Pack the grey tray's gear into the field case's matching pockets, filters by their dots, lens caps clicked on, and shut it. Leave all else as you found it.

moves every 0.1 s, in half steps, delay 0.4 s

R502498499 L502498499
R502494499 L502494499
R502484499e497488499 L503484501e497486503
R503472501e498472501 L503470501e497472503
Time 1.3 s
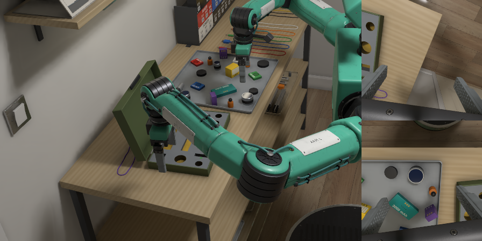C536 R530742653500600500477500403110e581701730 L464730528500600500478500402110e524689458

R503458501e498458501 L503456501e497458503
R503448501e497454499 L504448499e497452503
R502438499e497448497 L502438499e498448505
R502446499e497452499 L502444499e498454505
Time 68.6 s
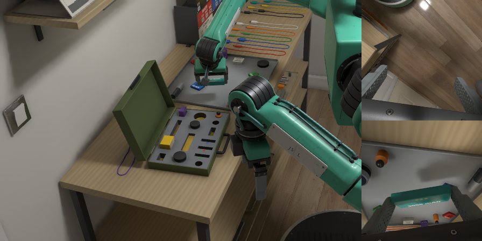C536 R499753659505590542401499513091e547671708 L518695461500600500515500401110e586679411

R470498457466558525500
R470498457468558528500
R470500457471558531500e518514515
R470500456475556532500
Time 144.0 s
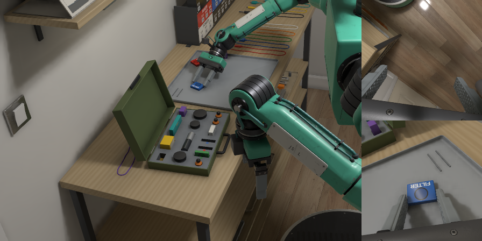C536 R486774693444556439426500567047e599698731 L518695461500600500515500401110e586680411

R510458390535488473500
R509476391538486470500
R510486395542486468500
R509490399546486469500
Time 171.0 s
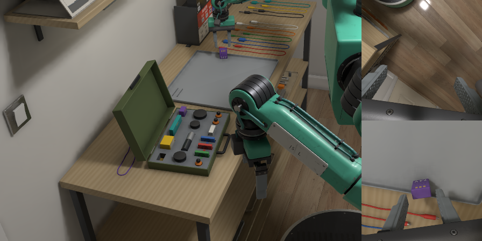C536 R515762747500600500400500504046e603681733 L518695461500600500515500401110e586679411

R502502499
hold
R502498499502500499460
R502498499500500500460
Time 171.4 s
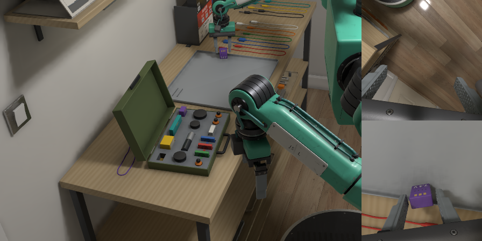C536 R515770747499600499400499505046e602682733 L518695461500600500515500401110e586679411

R502498499500500500465
hold
hold
hold
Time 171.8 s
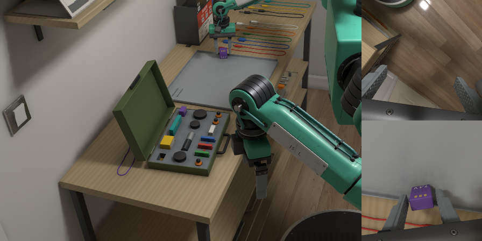C536 R515770747499600500400499505035e601682733 L519695461500600500515500401110e586679411

R499466492
R495436480500498500500
R482420447500492500500
R471426411500488500500
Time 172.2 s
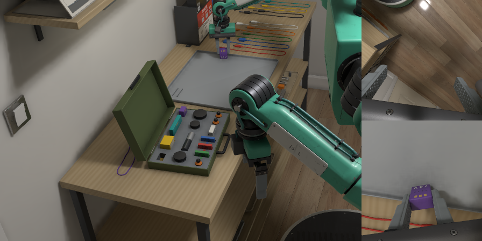C536 R515770747499600500400499505033e601682733 L518695461500600500515500401110e586679411

R462446384500482500500
R458466375499478498500
R457482371499476498500e437492488
R457488371498474501500e427490485
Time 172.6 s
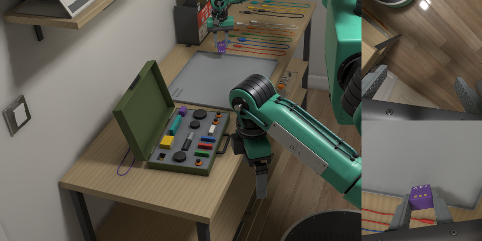C536 R512758740499600500400499502033e603680734 L519694462500600500515500401110e586679411

R457494371498472501500
R459498370500470500500
R457498371500468500500
R458498373498466501500
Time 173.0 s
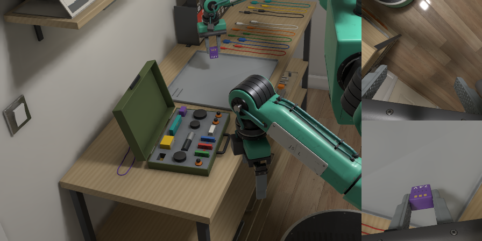C536 R503752714500600500401500486033e594679732 L518695461500600500515500401110e586679411

R460498372498466501500e408500456
R460498372500466500500e406496448
R458496373500466500500e402498439
R458498373500464500500e407506433
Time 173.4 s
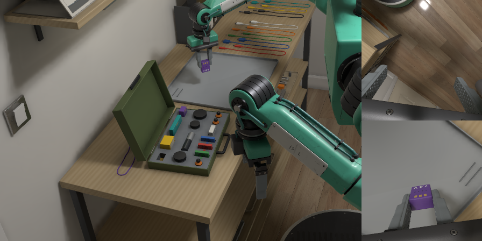C536 R493751687500600500406500465033e578679727 L518695461500600500515500401110e586679411

R458498373498464501500e412504429
R458498373498466501500e413504420
R456498373499466503500e417502414
R458498373501466502500
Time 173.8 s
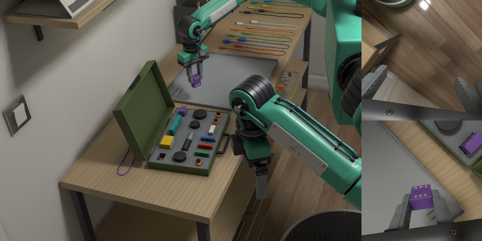C536 R483751661500600500418500442033e558678717 L518695461500600500515500401110e586679411

R458498375501468502500
R458498375500470500500
R458496373498472501500
R457496371498472501500
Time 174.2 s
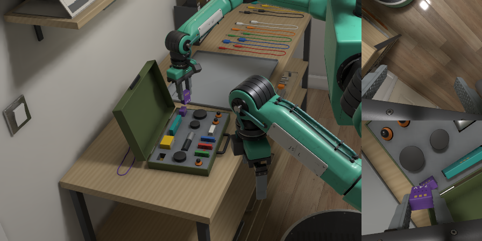C536 R473751634500600500436500423033e540679701 L518695461500600500515500401110e586680411

R458498373499474503500
R459502377499478503500
R464508396499484503500
R472514419501488502500
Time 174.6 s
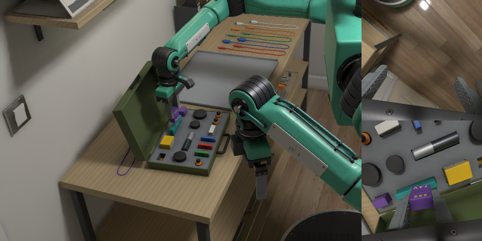C536 R463751607501600500454500411033e525681679 L518695461500600500515500401110e586680411

R482522447501492502500
R489528468499496503500
R495526487499498503500
R499518498
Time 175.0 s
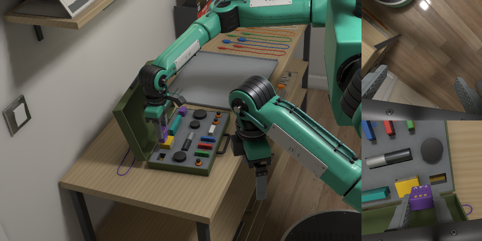C536 R454753583501600500467500406033e516683654 L518695461500600500515500401110e586680411

R501510502
R503508501
R503504501
hold
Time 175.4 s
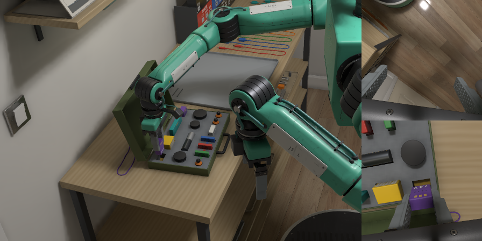C536 R452758576500600500470500405033e515687644 L518695461500600500515500401110e586680411

hold
hold
hold
hold
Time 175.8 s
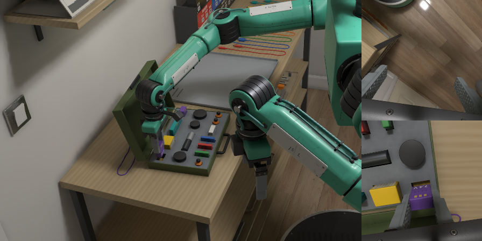C536 R452760576500600500470500405033e515688643 L518695461500600500515500401110e586680411

R504496505
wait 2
R503498501
hold
R503500501
R504504499
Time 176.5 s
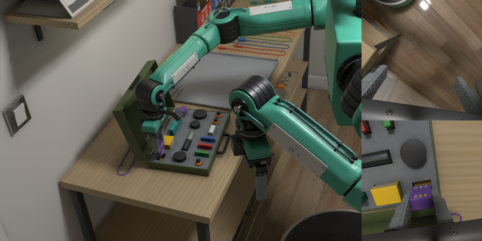C536 R452760577500600500470500405033e515688644 L518695461500600500515500401110e586680411

R507508495
R506508498
R504504501
R503504503
R503508501
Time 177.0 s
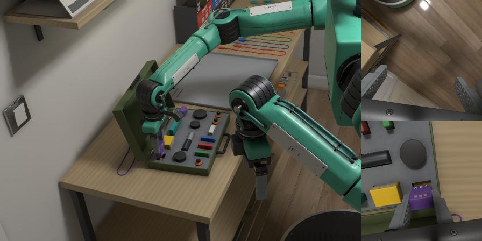C536 R452761576500600500470500405033e515689644 L518695461500600500515500401110e586680411

R501514502
R503520501
R503522503
R503520501498500501500
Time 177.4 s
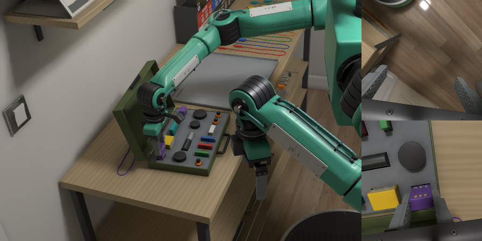C536 R453763576500600500470500405033e515690643 L518695461500600500515500401110e586680411

R503510501
hold
hold
hold
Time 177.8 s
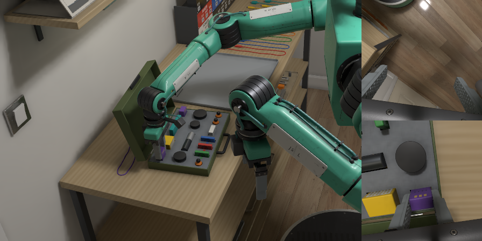C536 R452767576500600500470500405033e515692643 L518695461500600500515500401110e586680411

R503498501500500500510
R503498501500500500509
hold
hold
hold
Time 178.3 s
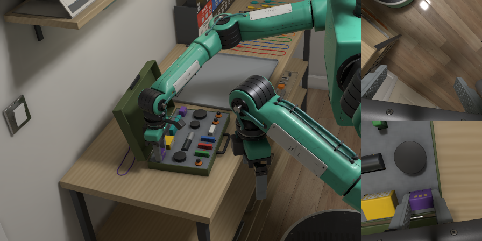C536 R453768576500600499470499405033e515693643 L518695461500600500515500401110e586680411

hold
R501468502
R501434504
R501398504
R502382506
R499370509501500502500
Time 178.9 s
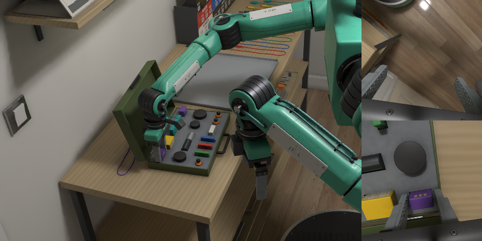C536 R453768576500600500470500405042e515693643 L518695461500600500515500401110e586680411

R495370517
R493370522501500504500
R490374531503500508540
R481382549505500513540
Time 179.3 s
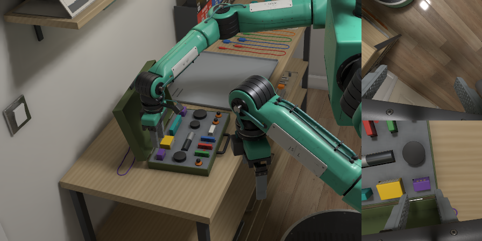C536 R452750576499600499470499405042e515683646 L518695461500600500515500401110e586680411

R472396567507500521540e516434539
R461432590509500533533
R456468604512500540500
R459494601511500537500
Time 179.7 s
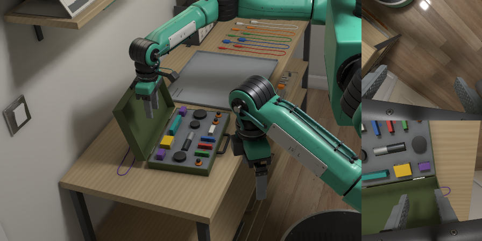C536 R451723580496600501470500405043e515669650 L518695461500600500515500401110e586680411

R466498584508500529500
R476502564507500519500
R482502546505500513500
R490506531503500508500
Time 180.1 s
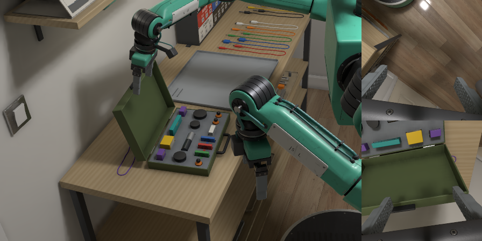C536 R443709598475596508470500405098e520658662 L519695461500600500515500401110e586679411

R494510519
R499510509501500502500
R501508504
R503504501
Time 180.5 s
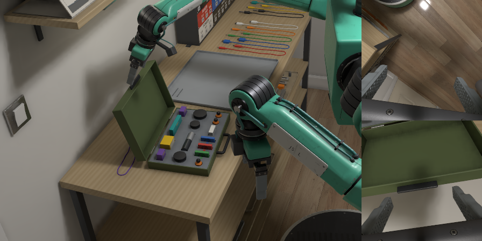C536 R437709612460591513470500405098e524658672 L518695461500600500515500401110e586679411

hold
hold
hold
R501512502
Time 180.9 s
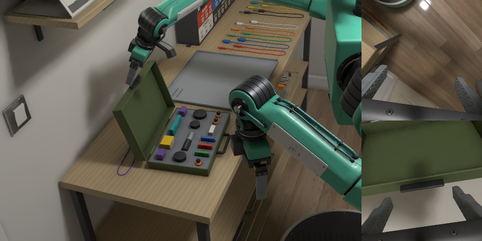C536 R436711614458590513470500405098e524659674 L518695461500600500515500401110e586679411

R498524501498502501500
R498526501
R501520502
R503510501
hold
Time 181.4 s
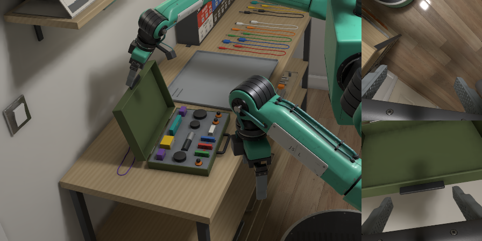C536 R436713614458590513470500405098e524659674 L518695461500600500515500401110e586679411

R503498501
R503498503500500500478
hold
hold
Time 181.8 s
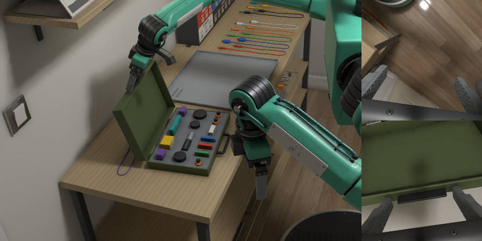C536 R435717614458590513469500405098e523662674 L518695461500600500515500401110e586679411

hold
hold
hold
R528490495501500504500
R557484487503500509500
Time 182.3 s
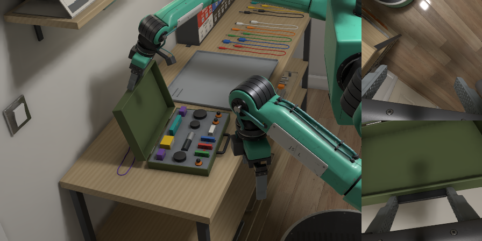C536 R435717614459590513469500405080e523662674 L518695461500600500515500401110e586679411

R583482477503500514500
R599488474505498513500
R605498472505500515500
R603508473505500515500
R603520473505500515500
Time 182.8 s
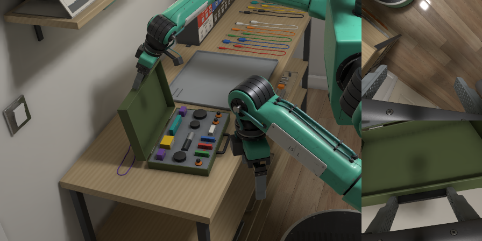C536 R442715612454587514469499405080e525660676 L518695461500600500515500401110e586679411

R598530472505500515500
R595540473505500515500
R591550475505500515500e482512466
R587560476505500515500e476520455
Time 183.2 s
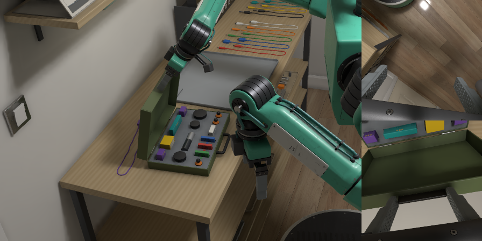C536 R463715605443580517470499405080e528656681 L519695461500600500515500401110e586679411

R579566479505500515500e471538449
R571574479507500514500
R566582481507500514500
R558590484506500517500e469554424
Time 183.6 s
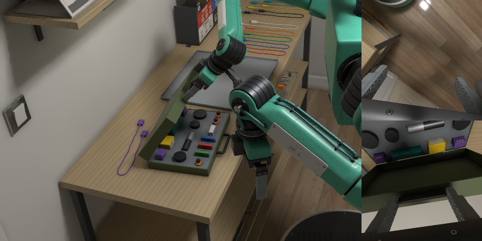C536 R482724599434572520469499405080e526657678 L519695461500600500515500401110e586679411

R549592487504498518500e474544414
R537594489506500517500e477548415
R527590493505500515500e482544413
R518570496504500511500e488532430
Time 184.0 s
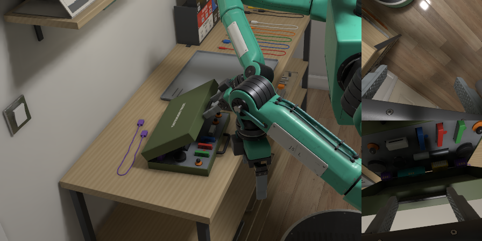C536 R496740595426563524469500405080e520666667 L518695461500600500515500401110e586679411

R510548499503500508500e496528457
R506534500501500504500e499530479
R504526501501500504500
R502516499
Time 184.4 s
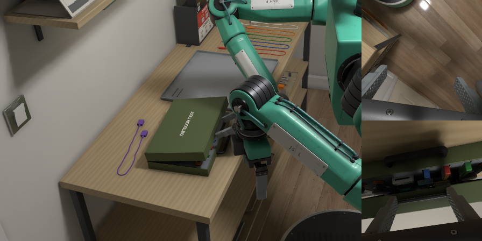C536 R504759592419553525470499405080e515676649 L518695461500600500515500401110e586679411

hold
hold
hold
R503498501500500500520
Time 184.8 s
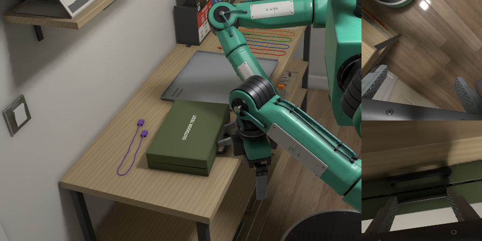C536 R505766592417550526470499405080e514682643 L518695461500600500515500401110e586680411

hold
hold
hold
R510488499499500498500
R523470494500500494500e497464486
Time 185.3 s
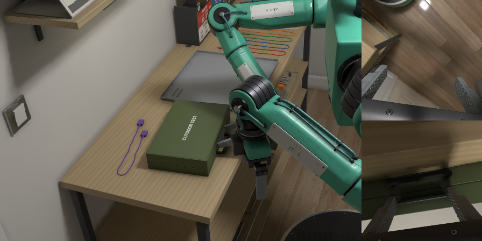C536 R505766592417550526470499405094e514683642 L518695461500600500515500401110e586680411

R533448493498500488500e499436485
R535432492493500479500
R528424495491500474500
R521422499491500469500
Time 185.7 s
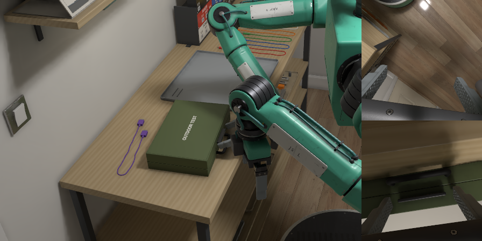C536 R506765592418551526470499405100e514682642 L518695461500600500515500401110e586680411

R515420499491500467500
R510420499491502467500
R508430497492502471500
R506446500494500477500
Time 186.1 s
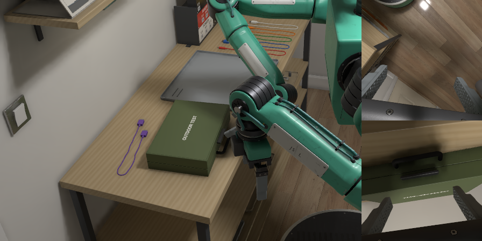C536 R512751590427564523470499405100e515669645 L519695461500600500515500401110e586679411

R503466501495500485500
R501484502
hold
hold
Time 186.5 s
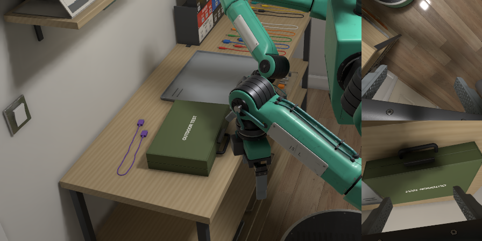C536 R514735589443580518469500405100e519656659 L518695461500600500515500401110e586679411

hold
hold
hold
R503500503
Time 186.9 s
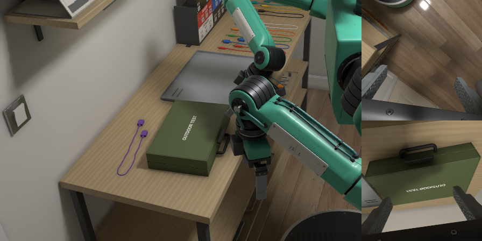C536 R514732589446583517469500405100e521653663 L518695461500600500515500401110e586679411

hold
R503500501
hold
hold
